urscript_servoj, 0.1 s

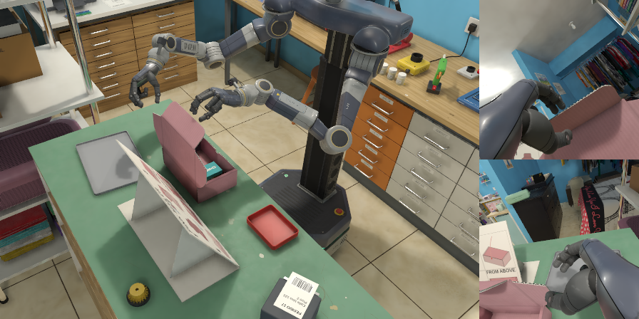R joints 38 64 -40 69 61 -61 44, 704 -226 221, 28 74 -61, 94 -35 0, 40, tips 15 19 124, 24 75 125, 6 74 125, -10 40 66, -22 39 60. L joints 14 54 -64 92 -30 -53 68, 658 -12 262, 85 -13 -50, -50 7 -86, 34, tips 15 -23 124, 24 -72 125, 6 -72 125, -10 -42 63, -21 -39 57. Torso joints 569. Base. Camera 1345 864 1068, -53 -53 -67, -72 69 3
servoj([0.6593, 1.1086, -0.6924, 1.1968, 1.0714, -1.0656, 0.7648]) # right
rq_move(148) # right
set_thumb([0.015, 0.019, 0.124]) # right
set_index([0.024, 0.075, 0.125]) # right
set_middle([0.006, 0.074, 0.125]) # right
set_ring([-0.010, 0.040, 0.066]) # right
set_little([-0.022, 0.039, 0.060]) # right
servoj([0.2523, 0.9456, -1.1209, 1.6051, -0.5280, -0.9264, 1.1858]) # left
rq_move(164) # left
set_thumb([0.015, -0.023, 0.124]) # left
set_index([0.024, -0.072, 0.125]) # left
set_middle([0.006, -0.072, 0.125]) # left
set_ring([-0.010, -0.042, 0.063]) # left
set_little([-0.021, -0.039, 0.057]) # left
set_torso([0.569])
set_base([0.000, 0.000, 0.0000])

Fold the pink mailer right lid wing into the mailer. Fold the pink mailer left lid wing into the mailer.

servoj([0.6584, 1.1093, -0.6925, 1.1955, 1.0712, -1.0654, 0.7649]) # right
set_ring([-0.010, 0.040, 0.065]) # right
set_little([-0.021, 0.039, 0.059]) # right
servoj([0.3103, 0.9629, -1.1106, 1.7064, -0.3969, -0.9810, 1.1219]) # left
rq_move(149) # left
set_thumb([0.015, -0.019, 0.124]) # left
set_index([0.024, -0.074, 0.125]) # left
set_middle([0.006, -0.075, 0.125]) # left
set_ring([-0.010, -0.042, 0.064]) # left
set_little([-0.021, -0.039, 0.058]) # left
